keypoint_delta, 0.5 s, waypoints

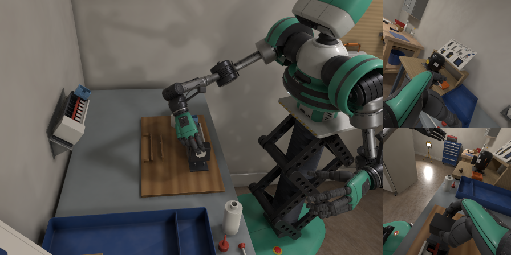R 64 744 934, 41 91 4, 12 -1 -99, 32, tips 15 22 124, 24 69 125, 7 70 125, -10 43 56, -22 42 51. L 325 572 572, -91 32 27, 32 11 94, 96, tips 15 12 123, 21 -106 124, 4 -106 125, -13 -107 122, -28 -104 102. Base. Camera 866, 3 58 82, 100 -5 0

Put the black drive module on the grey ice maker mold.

R501518499501501486498501516t504528491i498485496m499486495r500500500l500500500 L500500501500499500500499500 B500500500
